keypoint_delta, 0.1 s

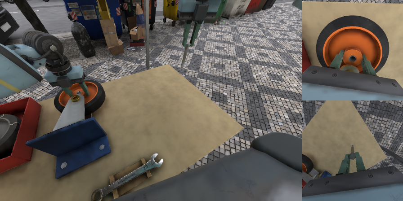R 142 159 430, -1 100 0, 100 1 3, 18. L -320 338 331, -1 100 0, 96 1 27, 52. Base. Camera 425, 0 76 65, 100 0 0

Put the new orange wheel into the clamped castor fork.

R501499499517501501481500500 L505495484491500497510500502
